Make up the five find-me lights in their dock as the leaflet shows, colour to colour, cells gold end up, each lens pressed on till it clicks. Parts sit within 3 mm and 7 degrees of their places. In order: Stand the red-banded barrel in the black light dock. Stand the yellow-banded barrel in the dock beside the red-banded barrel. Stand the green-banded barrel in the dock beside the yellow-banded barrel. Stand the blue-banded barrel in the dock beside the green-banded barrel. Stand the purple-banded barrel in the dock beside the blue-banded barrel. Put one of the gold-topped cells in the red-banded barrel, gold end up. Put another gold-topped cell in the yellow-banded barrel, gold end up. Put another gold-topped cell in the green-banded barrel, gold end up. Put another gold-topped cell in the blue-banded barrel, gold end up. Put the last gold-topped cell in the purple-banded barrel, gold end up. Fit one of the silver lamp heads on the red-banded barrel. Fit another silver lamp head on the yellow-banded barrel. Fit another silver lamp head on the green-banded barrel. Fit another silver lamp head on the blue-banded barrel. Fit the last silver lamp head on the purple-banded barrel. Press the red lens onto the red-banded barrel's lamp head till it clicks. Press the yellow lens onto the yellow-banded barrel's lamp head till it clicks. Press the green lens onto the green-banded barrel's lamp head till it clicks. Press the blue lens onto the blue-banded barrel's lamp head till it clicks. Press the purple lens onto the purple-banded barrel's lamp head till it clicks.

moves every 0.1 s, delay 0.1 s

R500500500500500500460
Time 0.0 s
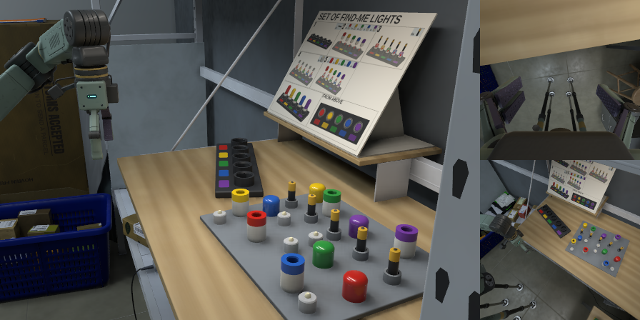C519 R424570474500600500521500402120e365535537

R502498495500498500460
R506494487500496500460
R511488475500492500460
R516483463499489500460
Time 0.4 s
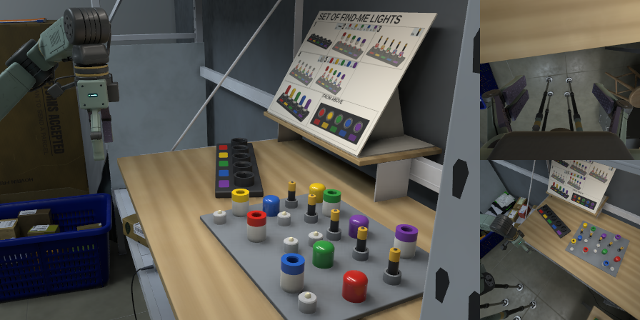C519 R426567469500600500527500404102e369531534

R520479455500486500460e543481475
R522477451500485500460e554490472
R523477450500484500460e557495468
R522478451499484500500e549492464
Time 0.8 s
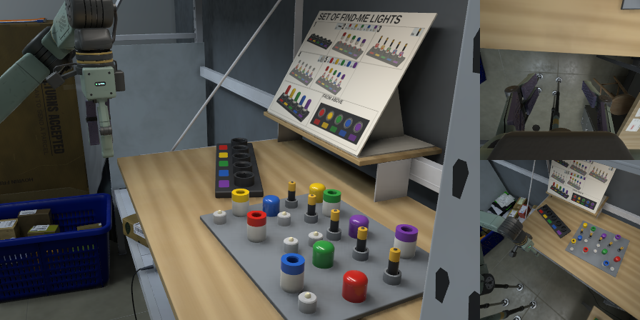C519 R435558450499600500546501411074e388524522

R522478451500484499500e545493461
R521478453500485499500e543496460
R517482461500488499500e534498465
R513487471499491499500
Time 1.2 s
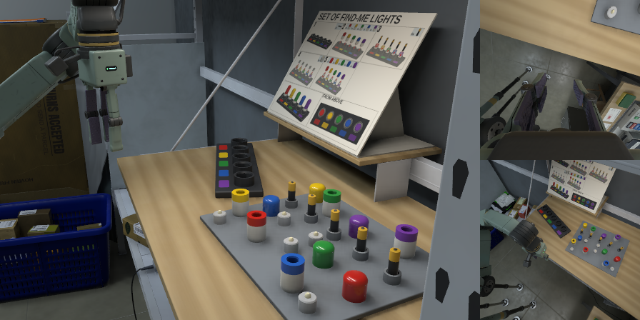C519 R442550433499600500562501421045e402522510

R508493483499495499500
R503497493
hold
R500500500500500500500
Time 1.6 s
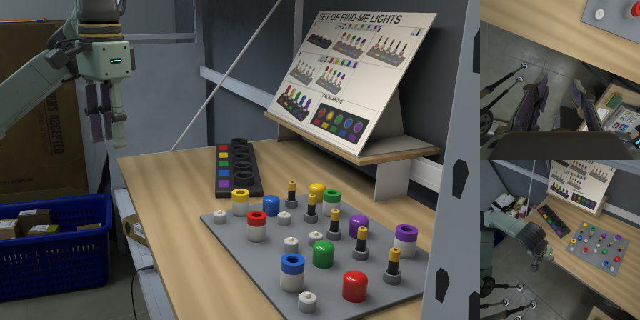C519 R445548427500600500567500426044e408520502

hold
hold
B503498500
B512494500
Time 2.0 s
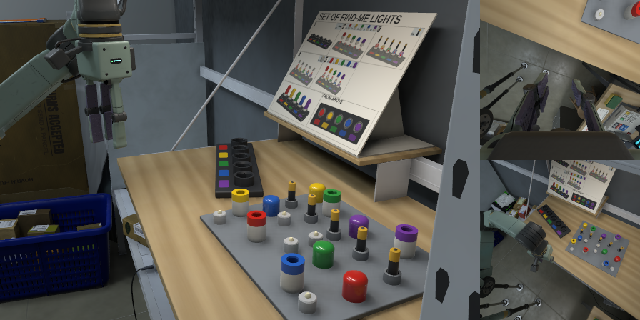C519 R445548427500600500567500426044e408520502

B525489500
B538483500
B549478500
B555475500
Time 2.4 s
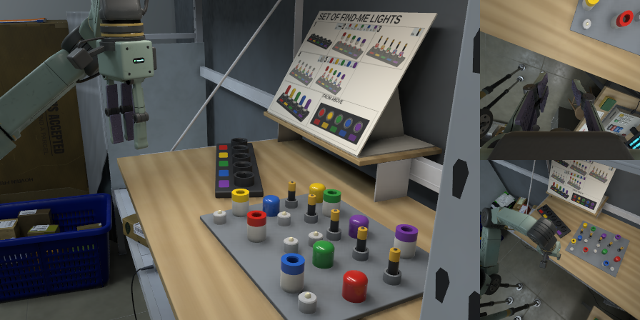C519 R460548423500600500567500426044e423520499

B559474500
B559473500
B559473500
B553476499
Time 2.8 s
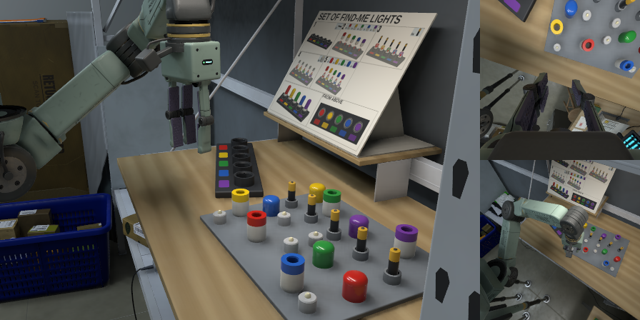C519 R483548418500600500567500426044e443520494

B546479499
B537483500
B525489500
B512495500
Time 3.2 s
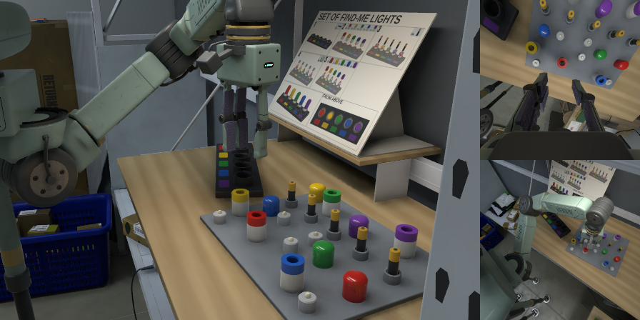C519 R504548414500600500567500426044e466520489

hold
hold
hold
hold
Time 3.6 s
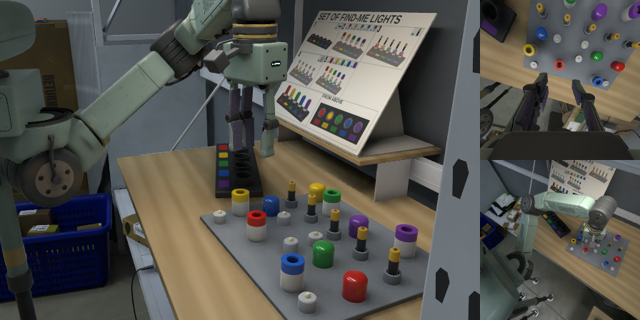C519 R504547414500600500567500426044e467520489

hold
hold
R503508501
R505518502
R504526502
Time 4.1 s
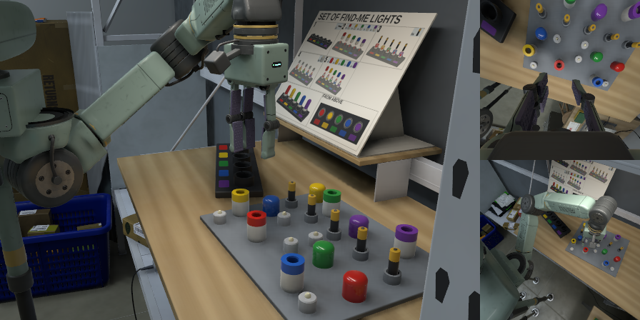C519 R505550414500600500567500426044e467522490

R501530501
R500528500
R500523500
R500514500
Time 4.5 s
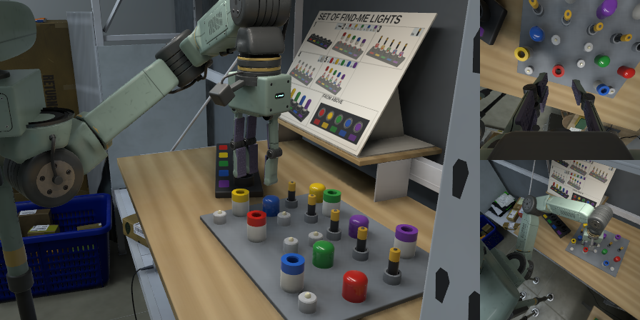C519 R505561414500600500567500426044e469527493

R500507500
R500503500
R500502500
hold
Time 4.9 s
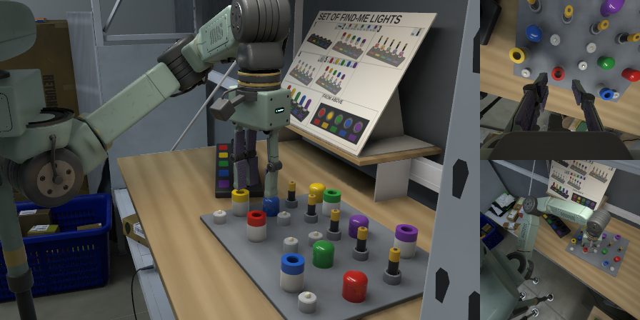C519 R505564414500600500567500426044e469528493

hold
R500508501
R499515502
R499521503
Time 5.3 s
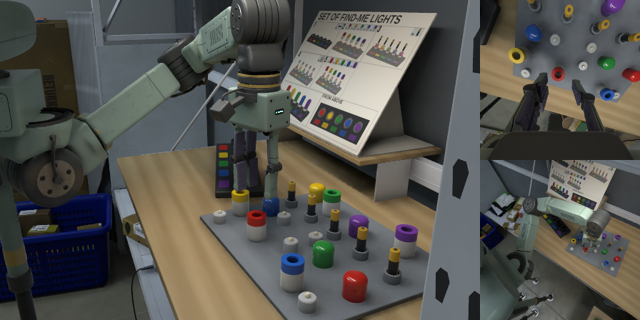C519 R505566414500600500567500426044e469529494

R499523502
R499524502
R499522501
R500518501
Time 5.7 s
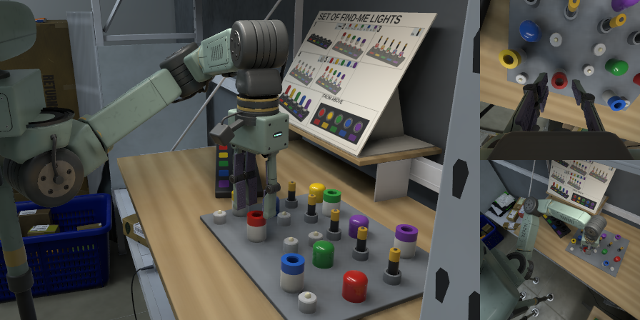C519 R505576415500600500567500426044e470533497

R500512500
R500506500
hold
hold
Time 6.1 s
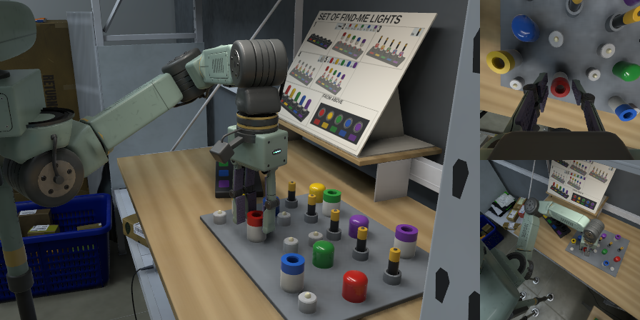C519 R505580415500600500567500426044e470535497

R500500500500500500478
hold
hold
hold
hold
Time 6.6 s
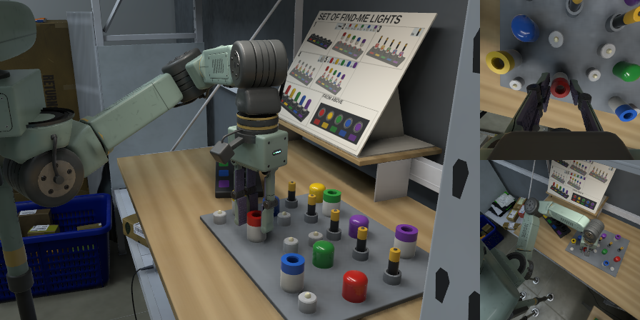C519 R505580415500600500567500426032e470535497

hold
hold
hold
R500498500
